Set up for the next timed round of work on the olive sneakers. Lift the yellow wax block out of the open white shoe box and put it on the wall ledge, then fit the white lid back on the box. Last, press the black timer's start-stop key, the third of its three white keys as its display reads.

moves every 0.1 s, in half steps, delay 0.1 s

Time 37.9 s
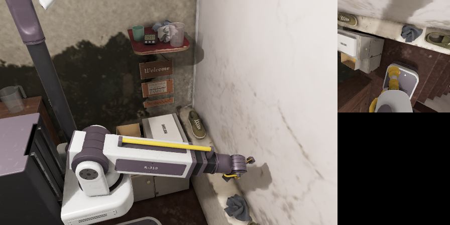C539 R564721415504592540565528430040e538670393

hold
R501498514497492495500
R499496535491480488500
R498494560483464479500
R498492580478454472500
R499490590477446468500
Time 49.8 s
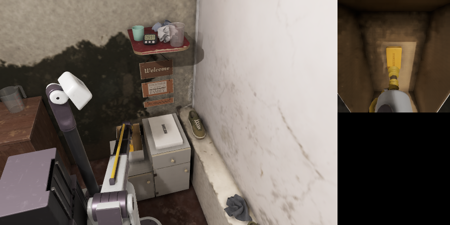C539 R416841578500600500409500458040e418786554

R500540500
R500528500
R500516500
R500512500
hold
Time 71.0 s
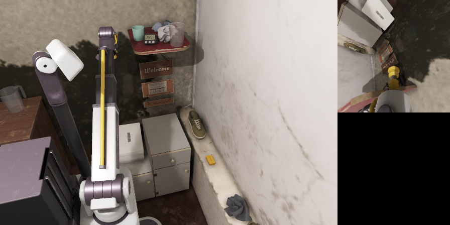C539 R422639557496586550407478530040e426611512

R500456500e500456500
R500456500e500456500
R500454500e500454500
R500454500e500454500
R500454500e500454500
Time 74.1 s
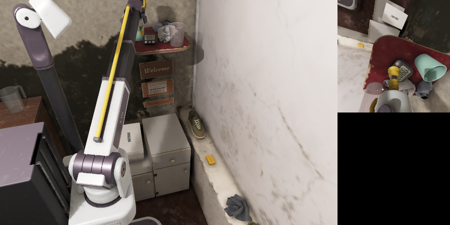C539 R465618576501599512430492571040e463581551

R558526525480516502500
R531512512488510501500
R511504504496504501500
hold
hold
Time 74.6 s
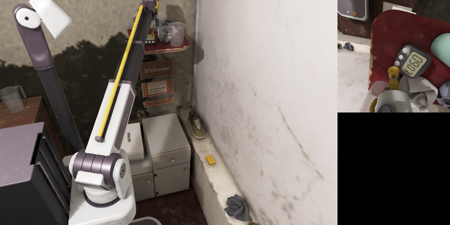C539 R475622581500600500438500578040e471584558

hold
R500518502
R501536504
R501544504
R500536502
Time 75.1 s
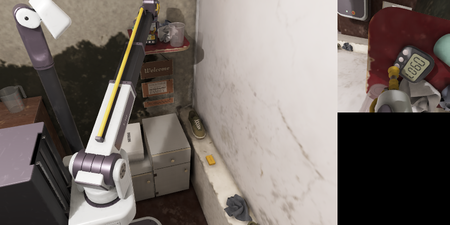C539 R476628582500600500438500578040e471589559

R500524500
R500518500
R500514500
R500512498
R500508500
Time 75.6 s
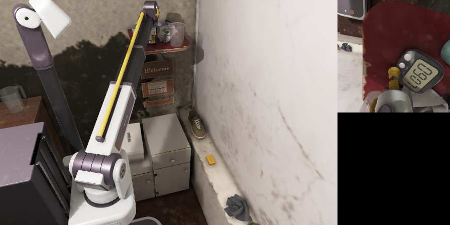C539 R476632581500600500438500578040e471593558

hold
hold
hold
R498476500
R498450498
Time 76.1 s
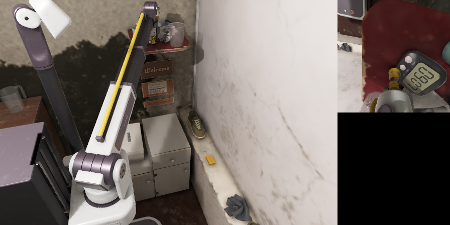C539 R476632581500600501438500578040e471592558

R493428487508500498500
R488422474520500496500
R480434461529500494500
R476452454534500495500
R476466452536500495500
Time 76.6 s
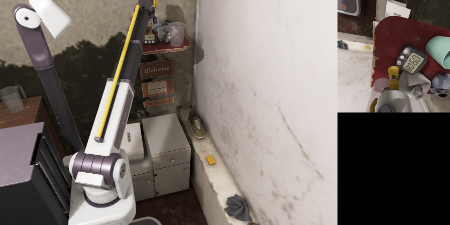C539 R472616575503598517437489577040e466580545

R475466450538500494500
R475466450538500494500
R476468454538500494500
R480474461532500495500
R486480470524500497500
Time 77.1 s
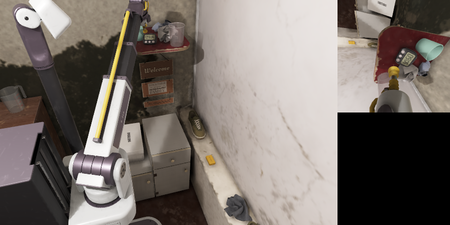C539 R466608564508588546436469571040e459578520

R493488485
R497494495504500499500
hold
hold
hold
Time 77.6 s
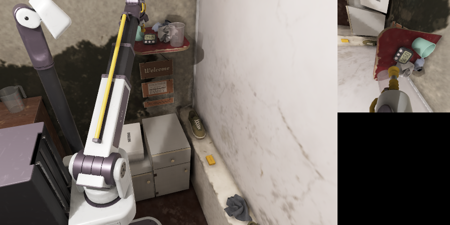C539 R465607562508586550436466569040e458578516

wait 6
R500500500
hold
hold
hold
hold
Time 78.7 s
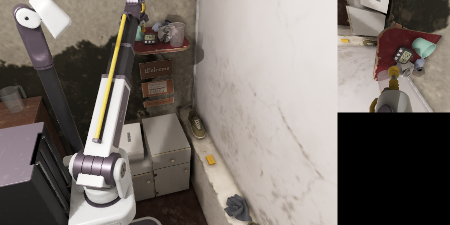C539 R465607562508586550436466569040e458578516

hold
hold
hold
hold
hold
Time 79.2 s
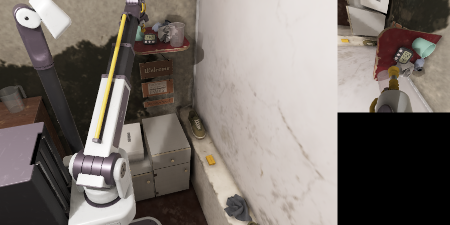C539 R465607562508586550436466569040e458578516

done
